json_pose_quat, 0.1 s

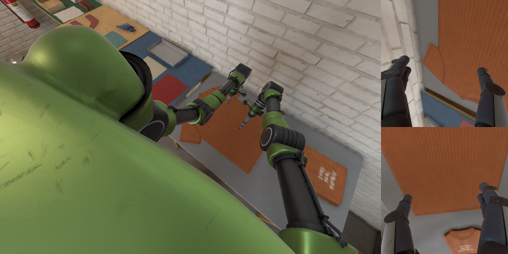R 624 45 198, -1 -1 -100, 100 0 -1, 126, tips 0 -75 146, 12 74 147, -12 74 147. L 731 227 198, 48 -1 -88, -88 0 -48, 126, tips 0 75 145, 12 -74 147, -12 -74 147. Base. Head 44 66. Camera 87 52 949, 29 28 -92, 69 -73 0
{"right": {"position": [0.624, 0.045, 0.198], "rotation": [0.001, 0.707, 0.707, -0.005], "gripper": 0.126, "thumb": [0.000, -0.075, 0.146], "index": [0.012, 0.074, 0.147], "middle": [-0.012, 0.074, 0.147]}, "left": {"position": [0.731, 0.227, 0.198], "rotation": [0.171, -0.686, 0.685, -0.176], "gripper": 0.126, "thumb": [0.000, 0.075, 0.145], "index": [0.012, -0.074, 0.147], "middle": [-0.012, -0.074, 0.147]}, "base": [0.000, 0.000, 0.000], "head": [0.759, 1.147]}

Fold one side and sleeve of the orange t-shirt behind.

{"right": {"position": [0.622, 0.041, 0.199], "rotation": [0.000, 0.707, 0.707, -0.003]}, "left": {"position": [0.728, 0.223, 0.201], "rotation": [0.173, -0.686, 0.685, -0.175]}, "base": [0.014, 0.026, 0.034]}
